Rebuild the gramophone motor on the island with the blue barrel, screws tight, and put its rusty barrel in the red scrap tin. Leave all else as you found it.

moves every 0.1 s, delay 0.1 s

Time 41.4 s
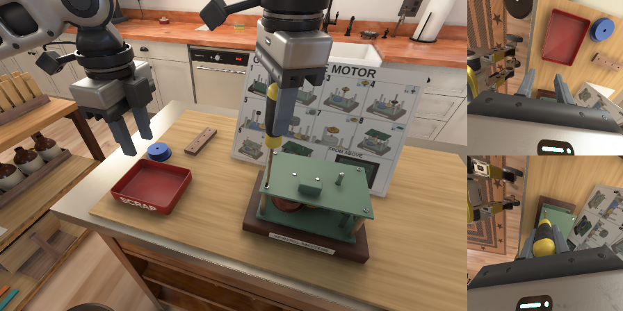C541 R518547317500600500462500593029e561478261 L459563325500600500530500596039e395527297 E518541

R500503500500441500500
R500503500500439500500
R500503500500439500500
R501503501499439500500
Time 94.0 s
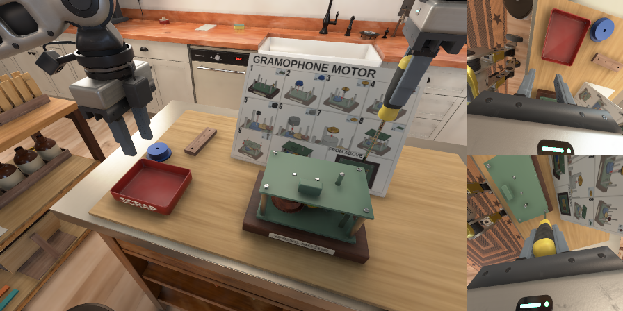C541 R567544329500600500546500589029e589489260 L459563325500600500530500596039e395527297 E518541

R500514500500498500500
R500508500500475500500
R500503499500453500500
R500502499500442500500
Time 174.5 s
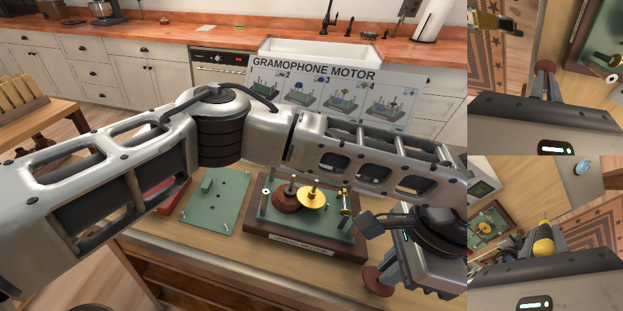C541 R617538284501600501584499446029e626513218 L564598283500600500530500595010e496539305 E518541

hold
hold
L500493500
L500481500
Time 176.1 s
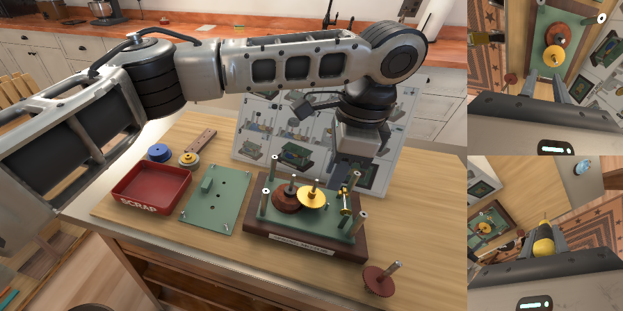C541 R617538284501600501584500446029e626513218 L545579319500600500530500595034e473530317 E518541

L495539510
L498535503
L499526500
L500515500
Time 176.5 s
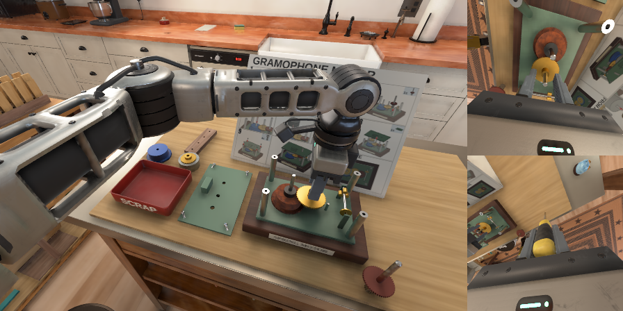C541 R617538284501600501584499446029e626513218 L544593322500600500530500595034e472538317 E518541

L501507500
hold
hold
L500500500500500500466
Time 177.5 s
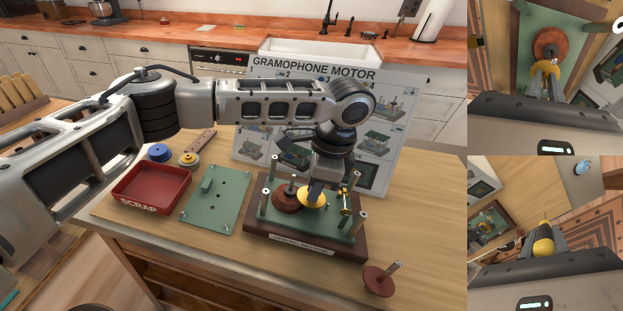C541 R617538284501600501584499446029e626513218 L544595322500600500530500595015e472539317 E518541

L500471500
L500457500e500475501
L499450500e501470499
Re500500500 L499446500e502471498
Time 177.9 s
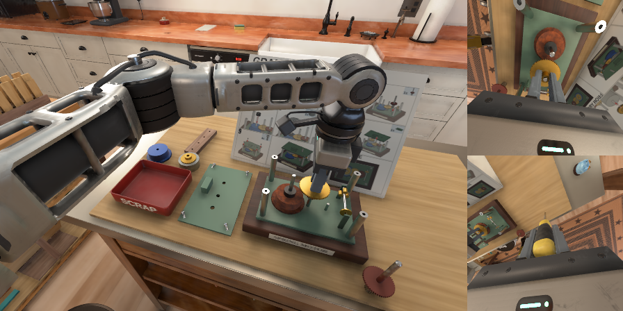C541 R617538284501600501584499446029e626513218 L544582322500600500530500595015e472530317 E518541

L497449503e501475498
L485463515
L472481528
L465492537
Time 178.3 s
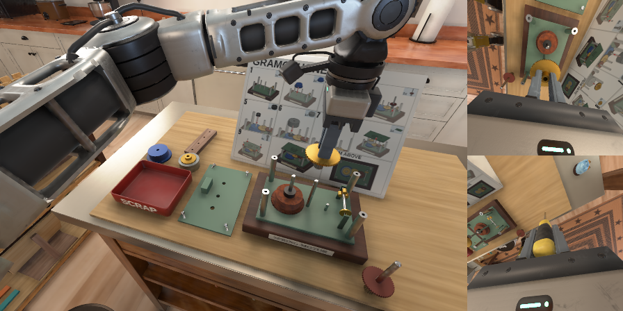C541 R617538284501600501584500446029e626513218 L539564327500600500530500595015e468523318 E518541

L463498539
L463500538
L463500538e475499503
L463500538e478498502
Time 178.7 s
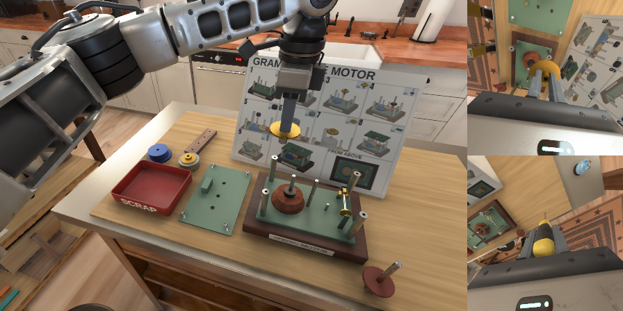C541 R617538284501600501584500446029e626513218 L524563343500600500530500595015e456524320 E518541

L463500538e481498501
L463501538
L463501538
L464506538
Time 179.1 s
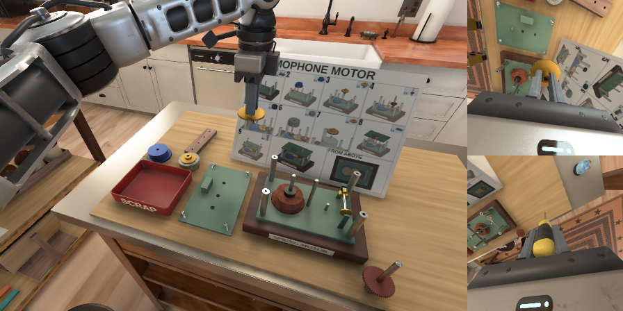C541 R617538284501600501584500446029e626513218 L506563361500600500530500595015e449523320 E518541

L465513537
L468523533
L472532528
L479541522
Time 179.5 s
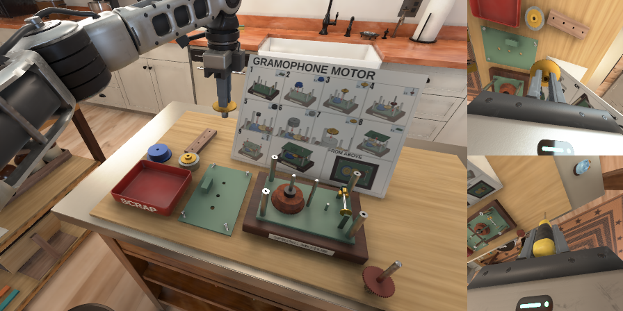C541 R617538284501600501584499446029e626513218 L493570374500600500530500595015e447528320 E518541

L485546516
L492550509e500521500
L497550504e500521499
L499544501e503519499
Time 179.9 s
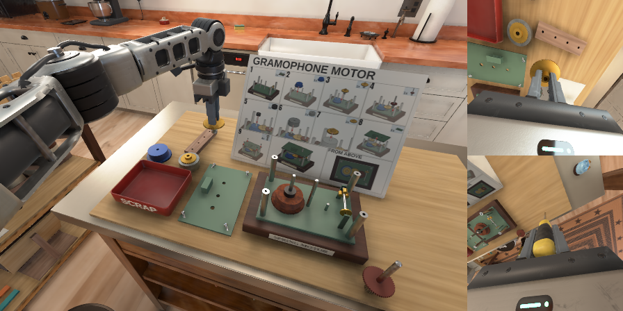C541 R617538284501600501584499446029e626513218 L487591380500600500530500595015e447537321 E518541

L500535500
L501522500
L501513500
hold
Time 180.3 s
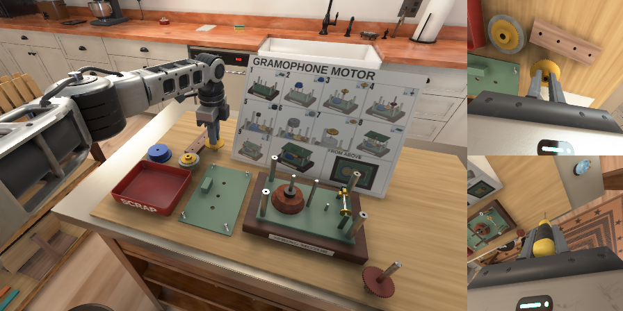C541 R617538284501600501584499446029e626513218 L488605381500600500530500595015e449543320 E518541

L500501500
hold
hold
L499500500500500500519
hold
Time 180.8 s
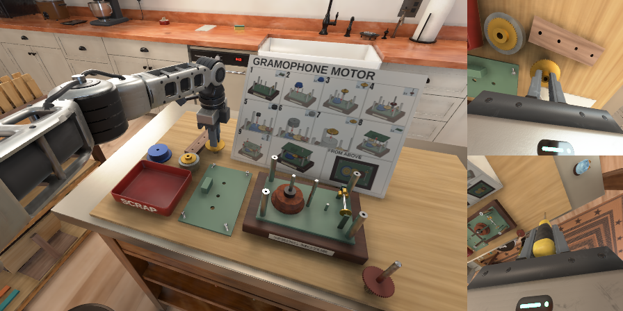C541 R617538284501600501584499446029e626513218 L487605381500600500530500595034e449543320 E518541

hold
hold
L501493499
L501480499
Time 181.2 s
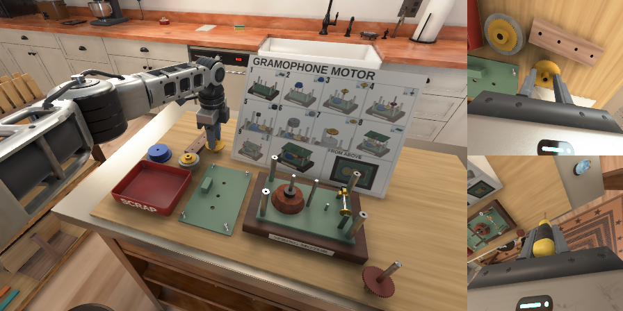C541 R617538284501600501584499446029e626513218 L487604380500600500530500595034e448543320 E518541

L503466497
L507457491500500500503
L513456484500500500507
L519462476
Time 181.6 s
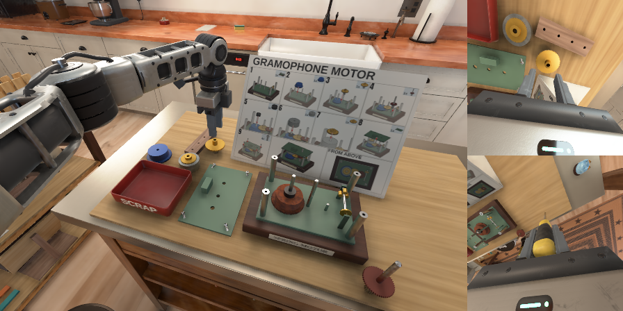C541 R617538284501600501584499446029e626513218 L490587377500600501530499595041e445535321 E518541

L526471469499500500507e496485500
L530480465
L532488462499500500507
L533494460
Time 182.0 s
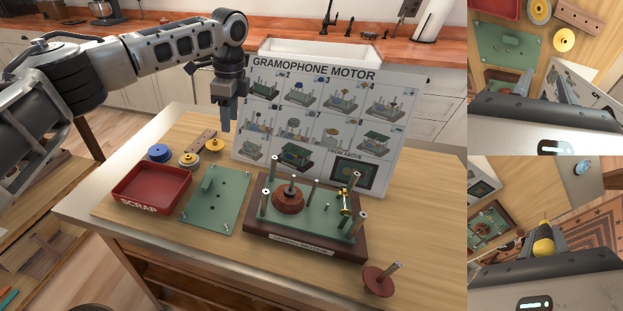C541 R617538284501600501584499446029e626513218 L504578360500600500530500595055e444531321 E518541

L533498460500500500507
L533500460
L533502460499500500507e516498500
L533506460
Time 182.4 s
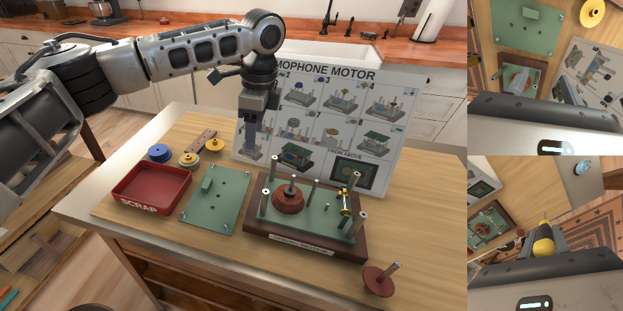C541 R617538284501600501584499446029e626513218 L517577345500600500530500595069e450531321 E518541

L532511462499500500506
L530519464
L525529469
L519538476
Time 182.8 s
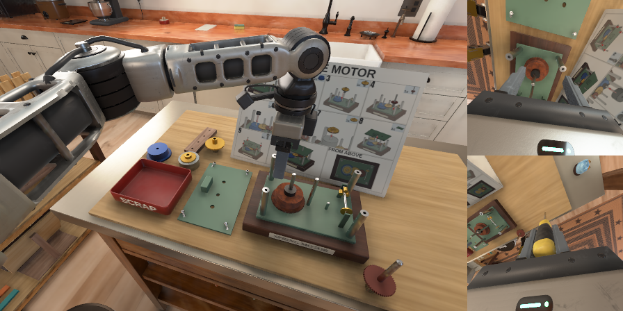C541 R617537284501600501584499446029e626512218 L531587328500600500530500595075e458534320 E518541

L512540485
L506536493
L502526498500500499503
L500516500
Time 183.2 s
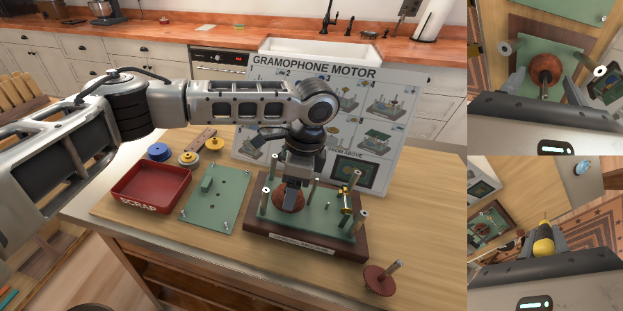C541 R617537284501600501584499446029e626512218 L533600325500600499530501595075e461542319 E518541

L500507501
hold
L500500500
L500500500500500500460
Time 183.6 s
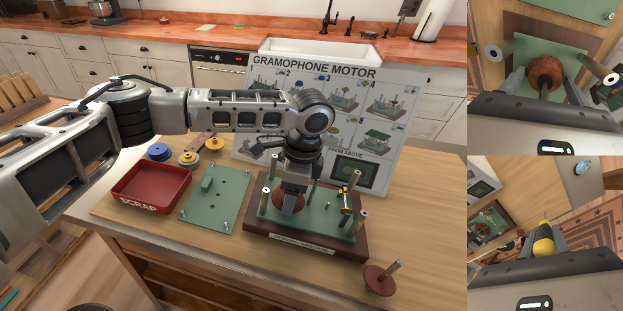C541 R617537284501600501584499446029e626512218 L533601325500600500530500595078e461543319 E518541

L499500500500500500460
L500500500500500500460
L500500500500500500490
L500500500500500500490
L500500500500500500490
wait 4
R500502500 L500489500
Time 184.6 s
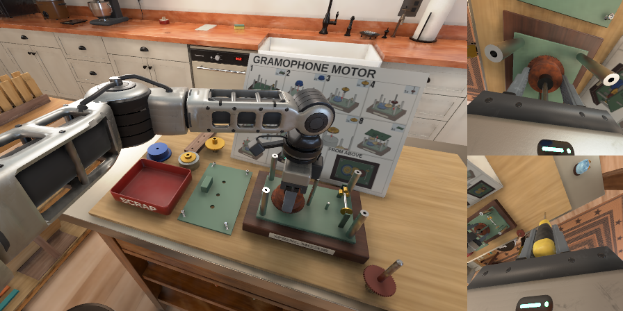C541 R617537284501600501584499446029e626512218 L533601326500600500530500595060e461543319 E518541

L500475500
L500459500
L499451500
L500447500
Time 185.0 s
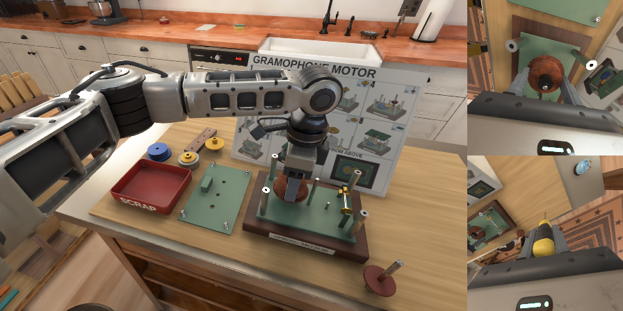C541 R617538284501600501584499446029e626513218 L533587326501600500530500595060e461536320 E518541

L498450500
L485461503e489480501
L469475506e471485502
L457488508
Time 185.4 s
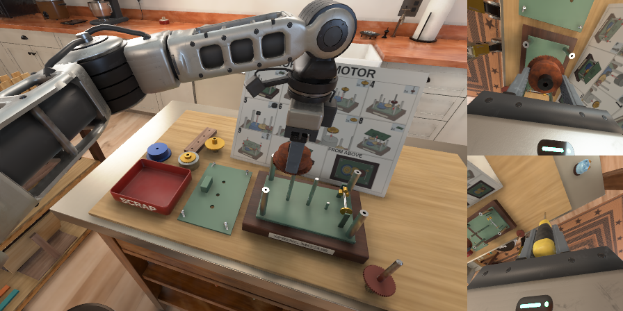C541 R617538284501600501584500446029e626513218 L526570327501600500530500595060e455528320 E518541

L452496509
L450499510
L449500510500500501500
L449500509
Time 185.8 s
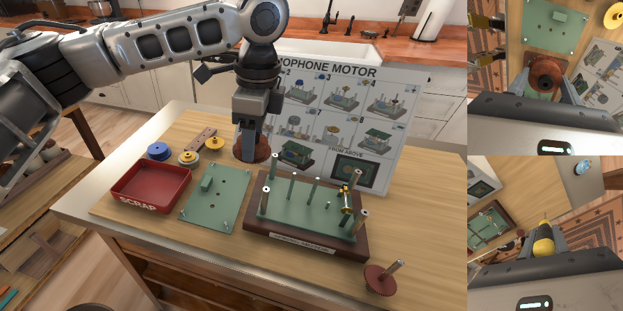C541 R617537284501600501584500446029e626512218 L505569331500600500530500595060e436529319 E518541

L450499509
L450499510e457499485
L450499510
L450500509
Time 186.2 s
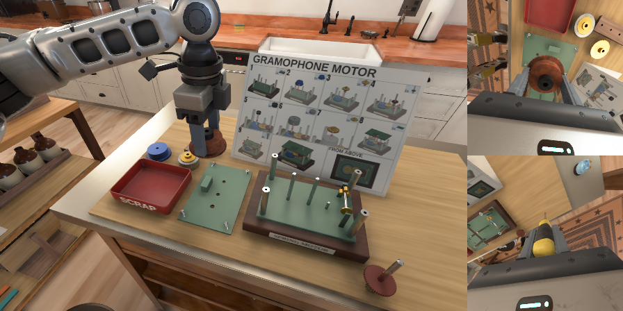C541 R617538284501600501584499446029e626513218 L481569336500600500530500595060e417530313 E518541

L450503509
L451509510
L454516509
L459525508
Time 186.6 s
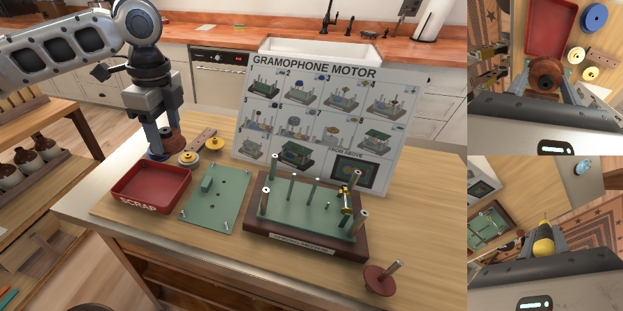C541 R617538284501600501584500446029e626513218 L460575340500600500530500595060e402533303 E518541

L466534506
L476542504
L484544503
L492540502e496507495
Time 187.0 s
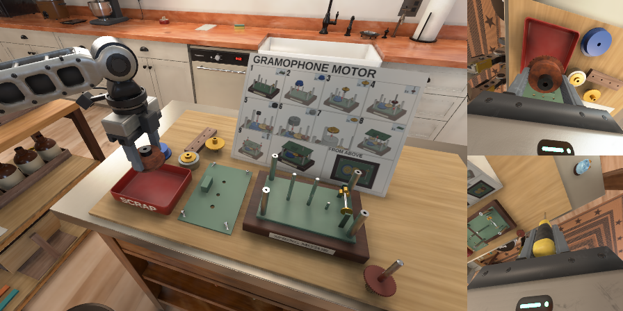C541 R617538284501600501584499446029e626513218 L451593341500600499530501595060e395538297 E518541

L497531500e499505498
L500517499e499502499
hold
hold
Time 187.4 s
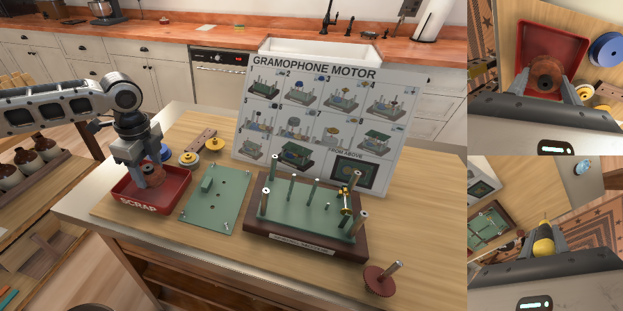C541 R617538284501600501584499446029e626513218 L450600341500600500530500595060e395539296 E518541

L500498500
L500500500
L500507500
L500514500
